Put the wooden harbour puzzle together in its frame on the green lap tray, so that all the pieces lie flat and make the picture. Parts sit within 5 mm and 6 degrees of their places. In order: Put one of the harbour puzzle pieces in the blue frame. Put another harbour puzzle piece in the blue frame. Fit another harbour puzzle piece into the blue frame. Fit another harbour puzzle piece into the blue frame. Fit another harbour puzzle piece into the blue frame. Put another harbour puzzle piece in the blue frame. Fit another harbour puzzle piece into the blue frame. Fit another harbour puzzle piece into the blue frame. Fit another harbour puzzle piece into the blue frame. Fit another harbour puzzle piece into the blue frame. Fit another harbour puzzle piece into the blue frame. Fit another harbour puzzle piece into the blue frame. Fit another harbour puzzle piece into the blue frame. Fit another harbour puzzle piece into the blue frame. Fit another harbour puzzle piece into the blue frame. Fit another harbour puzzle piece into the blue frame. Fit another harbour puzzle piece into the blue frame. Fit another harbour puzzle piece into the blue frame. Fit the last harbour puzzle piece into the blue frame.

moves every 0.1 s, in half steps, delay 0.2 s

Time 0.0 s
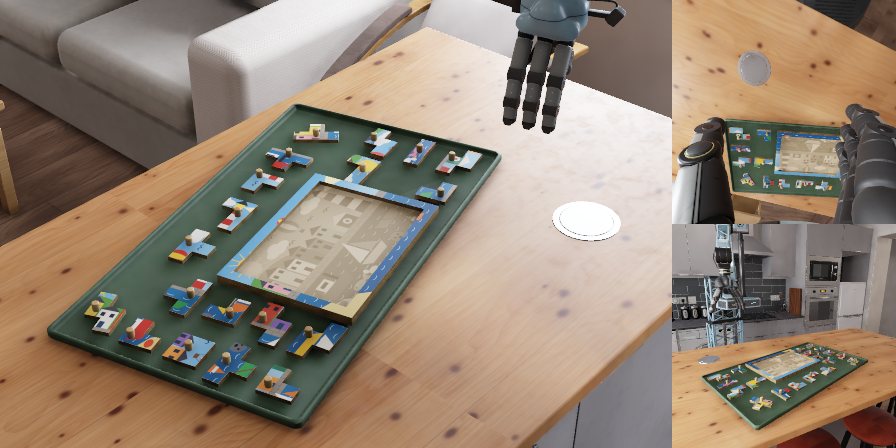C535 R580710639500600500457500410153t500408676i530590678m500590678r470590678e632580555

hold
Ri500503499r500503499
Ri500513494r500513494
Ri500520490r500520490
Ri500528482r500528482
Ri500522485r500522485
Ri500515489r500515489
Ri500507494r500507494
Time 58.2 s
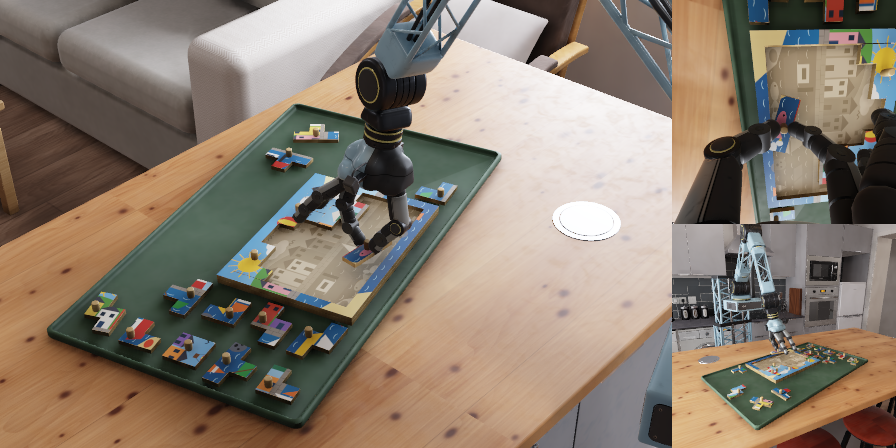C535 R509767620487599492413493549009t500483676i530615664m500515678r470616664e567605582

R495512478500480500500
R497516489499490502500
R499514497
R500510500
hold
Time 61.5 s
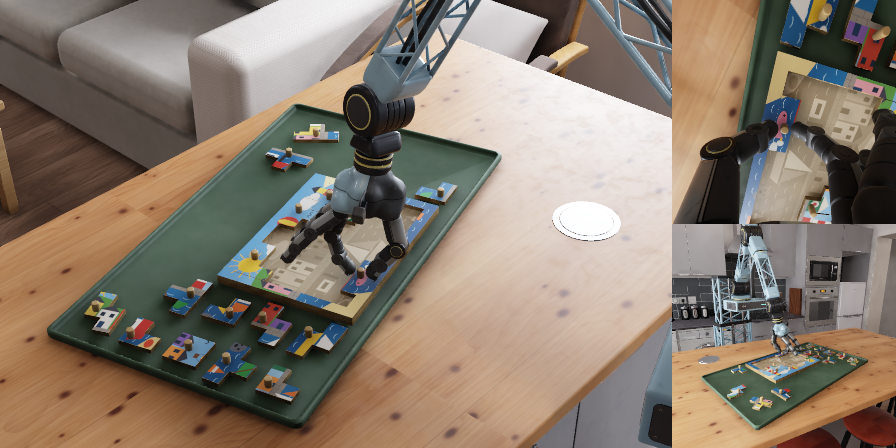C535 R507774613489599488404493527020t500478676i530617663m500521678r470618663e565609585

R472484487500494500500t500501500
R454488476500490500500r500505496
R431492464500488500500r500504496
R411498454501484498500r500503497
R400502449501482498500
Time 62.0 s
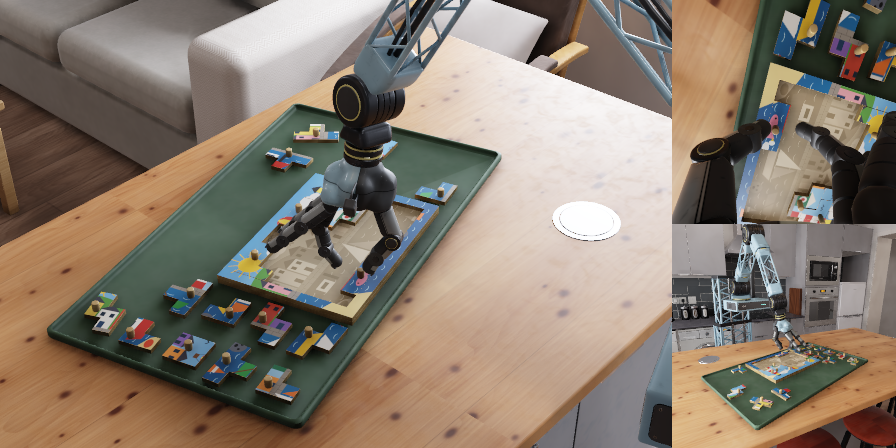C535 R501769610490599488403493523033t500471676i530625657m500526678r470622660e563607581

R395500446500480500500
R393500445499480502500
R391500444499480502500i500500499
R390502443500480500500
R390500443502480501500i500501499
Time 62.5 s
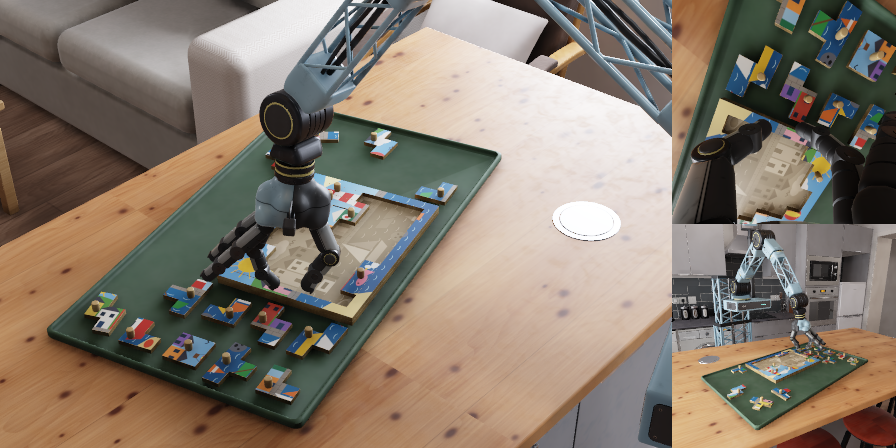C535 R475769597492599486400493507032t500471676i530624657m500526678r470624657e549614573

R396498447502482501500i500505496
R411500454499484502500i500505496
R431502464499488502500i500503497
R451504476501492503500
R471502486501494503500
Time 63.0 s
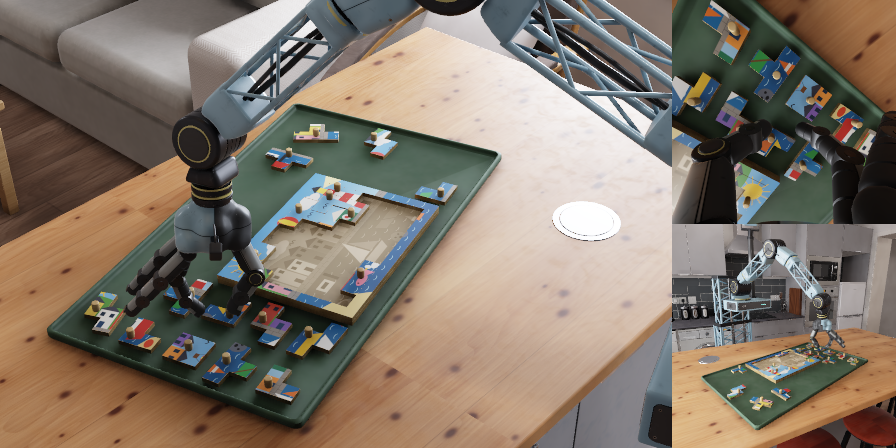C535 R448769583496599485401494490032t500471676i530625657m500526678r470625657e535627564

R486504492i500503497
R494504499
hold
R500500500500500500500
Ri500503497
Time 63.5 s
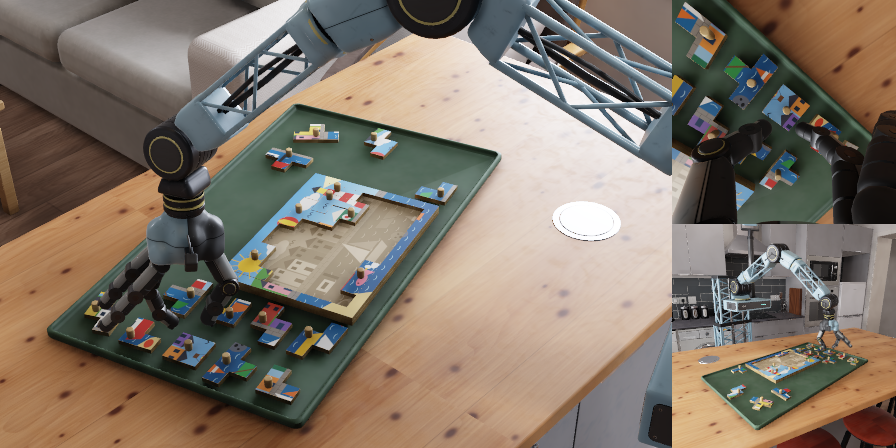C535 R440770579495599485401493485032t500471676i530622659m500526678r470625657e531632562

R500500500
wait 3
R501508491t500503500i500502498m500496500
R499516483t500505500m500494500
R499524478
R498528480t500505500i500503497m500494499
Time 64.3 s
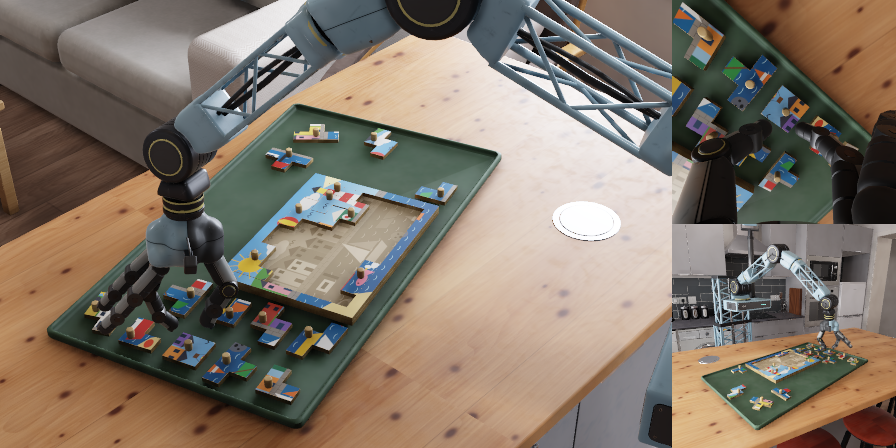C535 R440771578495599485401493485030t500472676i530622660m500525678r470625657e531632562

R501526484t500505500m500494499
R499518490t500505500m500494500
R499508497t500505500
R500504500t500504500m500496500
Rt500504500m500500499
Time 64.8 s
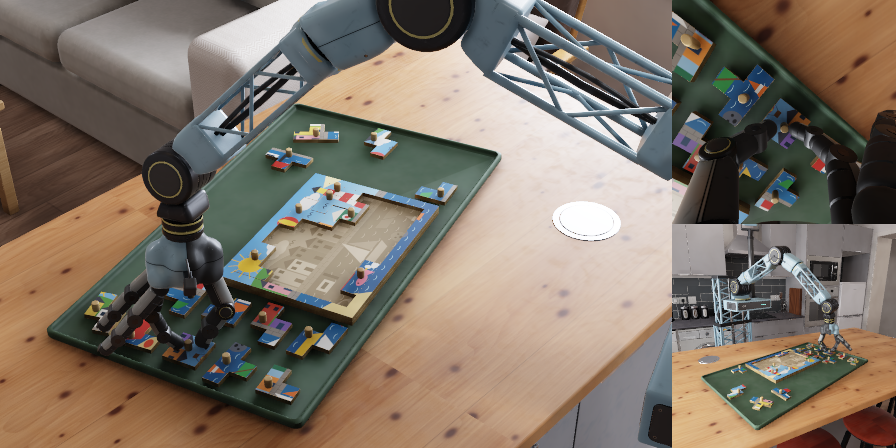C535 R440777574496599485401493485014t500479676i530621661m500516678r470625657e529635560

Rt500504500m500500499
Rt500504500
Rt500504500
Rt500499500
Rt500500499i500502498m500496499r500497503
R500500500i500501499r500495505
R500488500t500501500i500500499r500494505
R500472500i500501499r500497502
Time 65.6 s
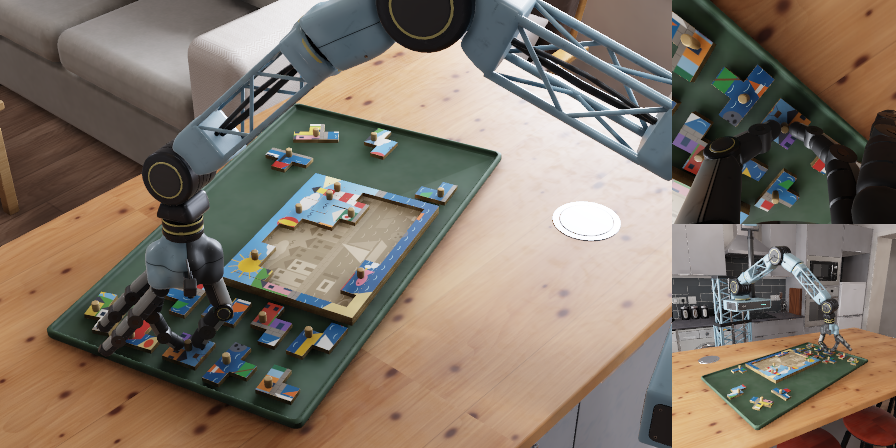C535 R440777574496599485401493485010t500484675i530620661m500516678r470624658e528635560

R502460504500506500500i500501499m500498499r500499501
R507458511500514500500r500497502
R516468524500530500500
R524480536500546500500r500498501
R531490548500562500500r500499501
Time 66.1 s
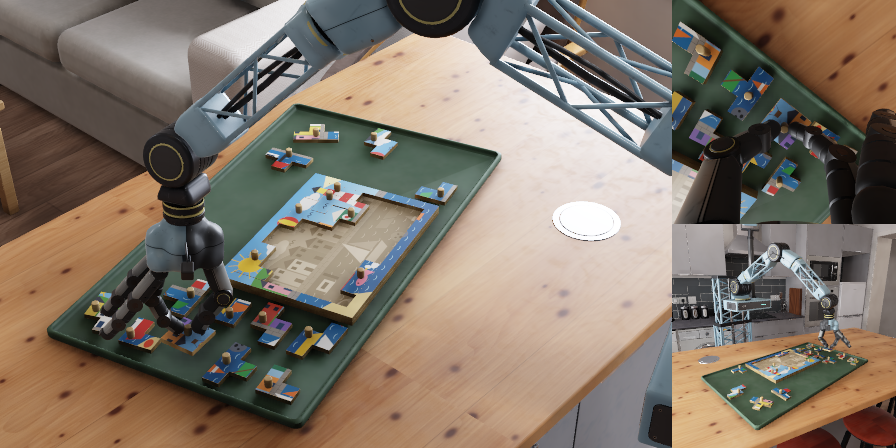C535 R441769575494599486401493492009t500483676i530616664m500516678r470618663e531630560

R537496558500574500500
R541500563500582500500
R544500565500586500500
R544500565501588498500
R543498567501588498500
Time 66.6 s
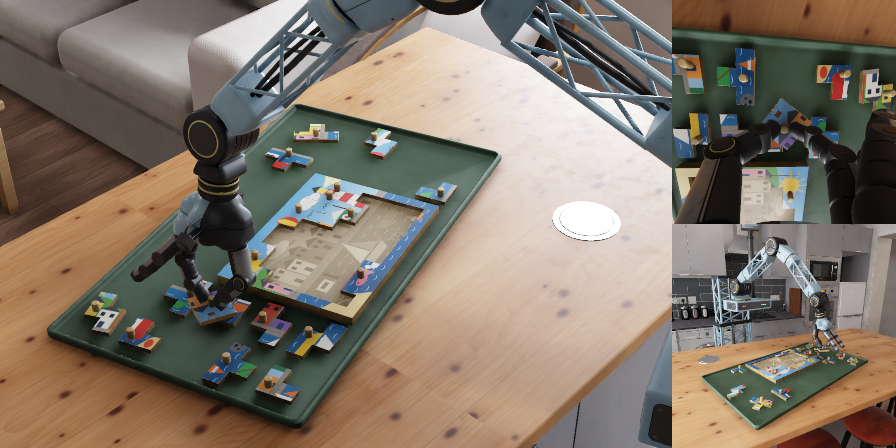C535 R451768591486599493420493560009t500483676i530616664m500516678r470616664e536620558

R543500567501588498500
R543500567500588500500
R541500566500586500500
R541500566501586498500
R541500566501588498500
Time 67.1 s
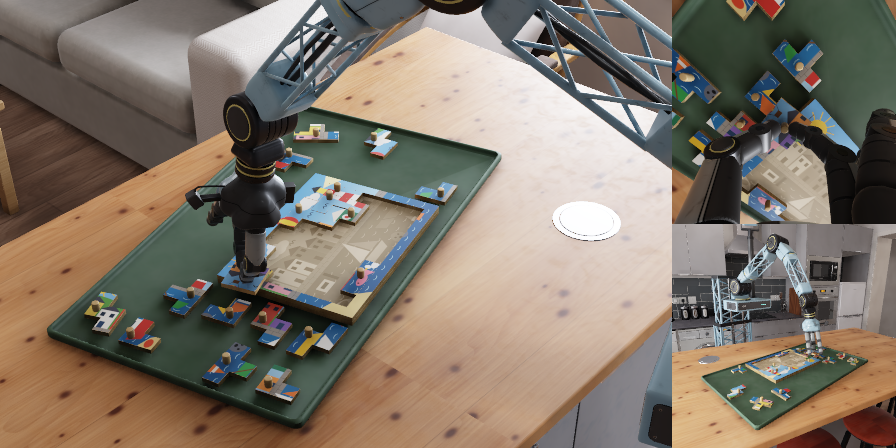C535 R461767607485599503481494598009t500483676i530616664m500516678r470616665e535618553

R541502566501588498500e469526459
R543502567501588498500e467534463
R540500568501588498500e467540470
R540500568502588497500e468546480
R539500567502586497500e471548486
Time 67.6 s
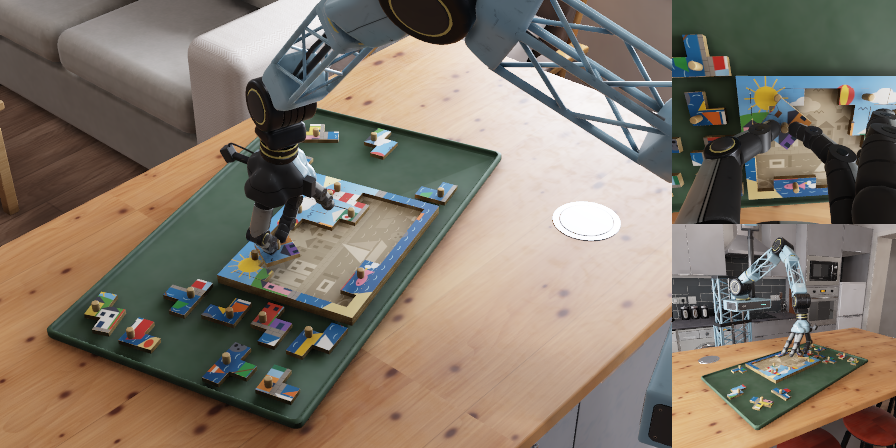C535 R473767625492599513558494581009t500483676i530616664m500516678r470616665e529623545

R534502559503576499500e474546496
R532502551503564499500e480542502
R523504538500548500500e486534503
R515508526500532500500e490528505
R508512514501518498500e492520505
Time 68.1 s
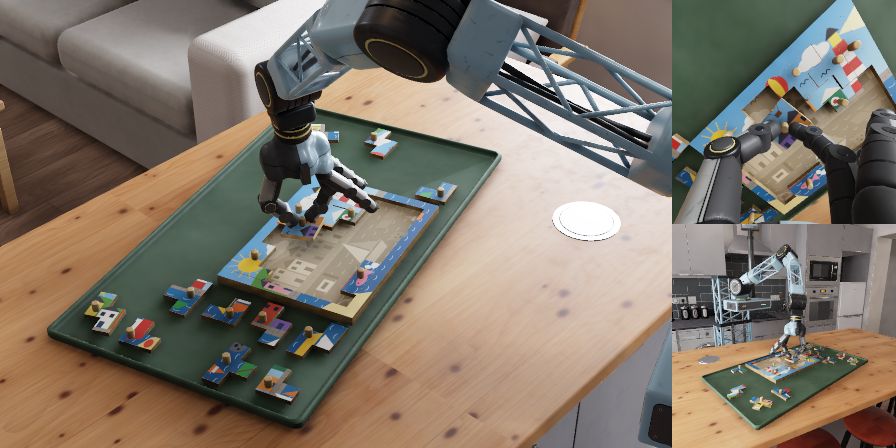C535 R482767641503599515596493526009t500483676i530616664m500516678r470616665e522634543

R506516506501508498500e495514504
R502514504e496510502
R501508503
R500502500
hold
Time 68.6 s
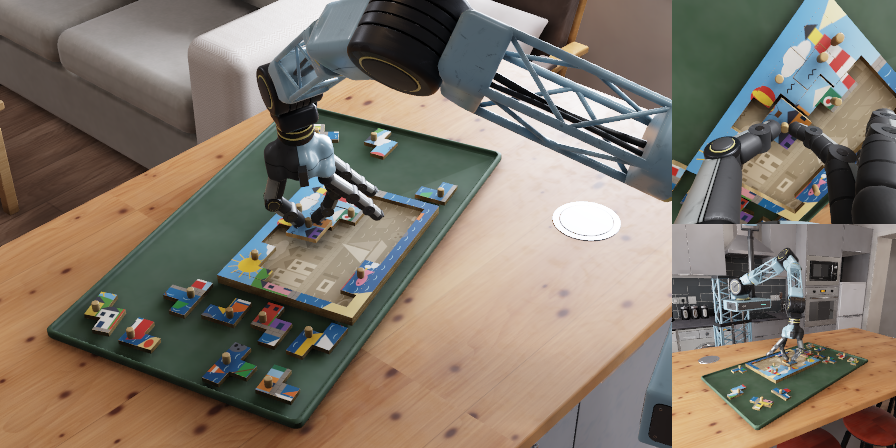C535 R484771644505599515599493514009t500483676i530616664m500516678r470616665e520640545

hold
R500500500
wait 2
R502500501500500504500
R503502502499498509500
R503506502499498509500
R503512499
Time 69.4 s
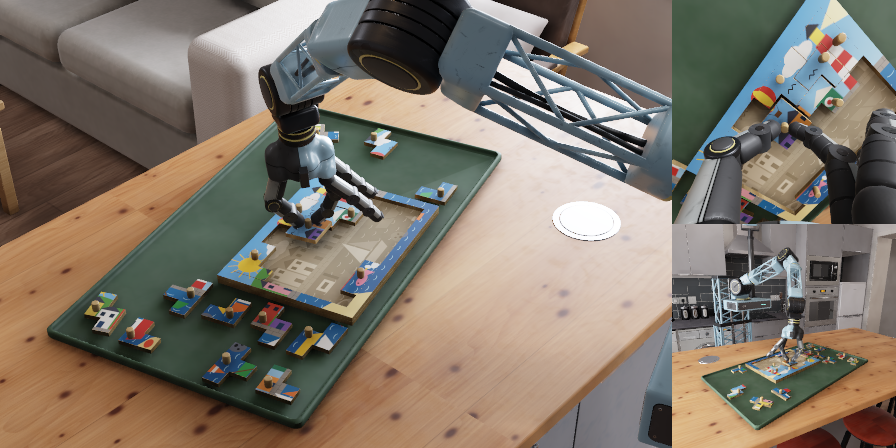C535 R484771644503599515599495514009t500483676i530616664m500516678r470616665e521639545

R499512502
R500508504
R501506506
R502508501
hold
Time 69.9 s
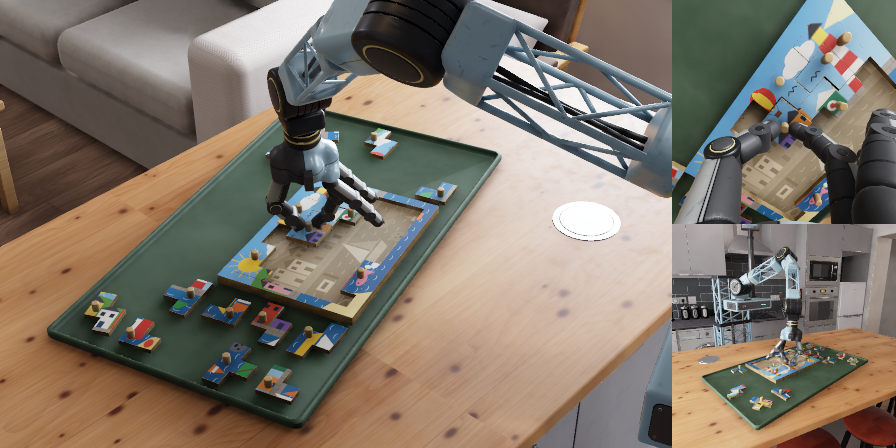C535 R484773645500599515599497515009t500483676i530616664m500516678r470616665e522638548

hold
hold
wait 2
Ri500502499m500499500
R500498500t500499500i500501500m500499500
Rm500501500
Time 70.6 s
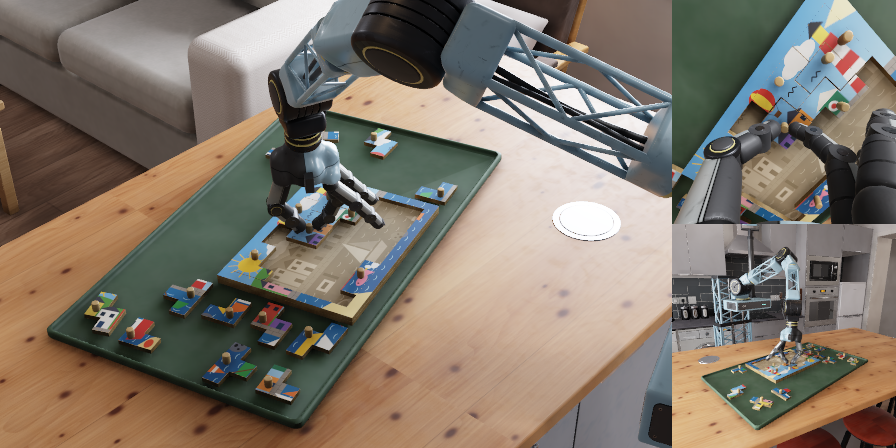C535 R484774644500599515599498515009t500483676i530616664m500516678r470616665e522639548

hold
Rt500499500m500502500
Rt500498500
Rt500494500i500501499m500505500r500501499
R500496500t500490500i500505496m500508500r500505496
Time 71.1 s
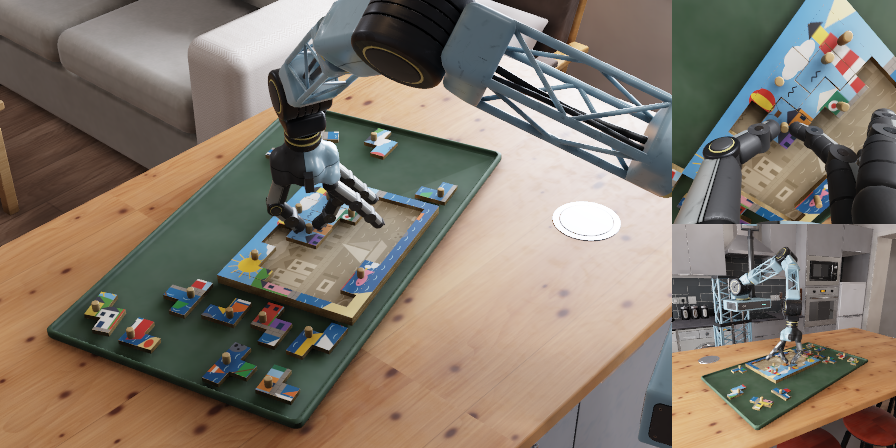C535 R484774644500599515599498515012t500482676i530616665m500517678r470616665e522639548

R500488500i500506495r500507494
R501478503i500505496m500505500r500507494
R504476509t500497500i500505495
R509480520i500504496
R518486542503500499500i500504496r500502499
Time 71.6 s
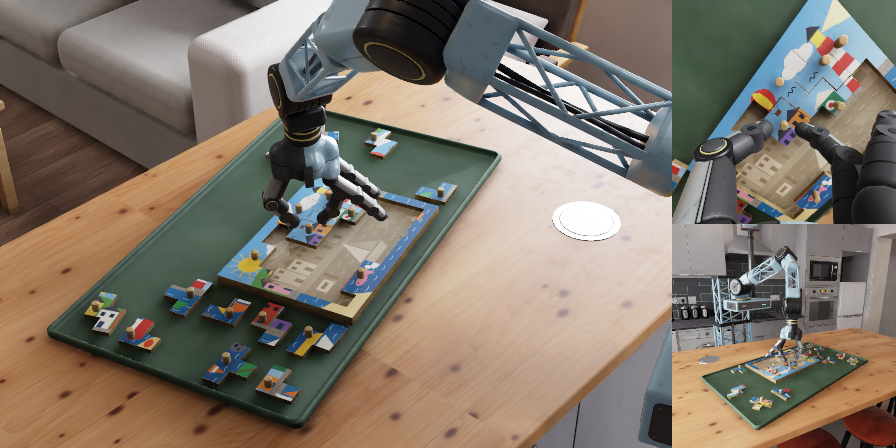C535 R484771645500599515599498515030t500473676i530620661m500525678r470622659e522637547

R530490566i500503497
R539496588504500498500
R546500604506502499500i500503497
R549502613507500500500i500506495r500502498
R552500617507500500500
